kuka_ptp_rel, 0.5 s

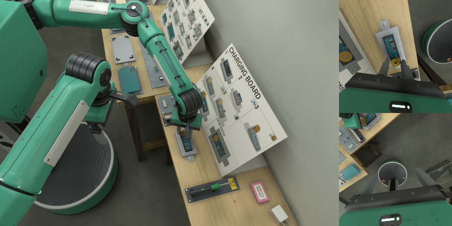R joints 109 41 -87 115 -70 97 -104, 480 -145 296, 0 0 -100, 0 -100 0, 110. L joints 90 6 -107 61 99 -76 139, 701 -8 43, -1 0 -100, -100 9 1, 33. Torso joints 588. Base. Camera 689 -462 876, -6 54 -84, 99 13 2

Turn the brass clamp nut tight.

R: PTP_REL {A1 -0.17, A2 0.08, A3 -0.12, A4 0.23, A5 -0.22, A6 -0.20, A7 0.08}
L: PTP_REL {A1 -0.10, A2 0.08, A3 -0.09, A4 0.36, A5 -0.34, A6 0.21, A7 -20.39}
L: GRIP(0.0)
SET_torso({t1 2.5})
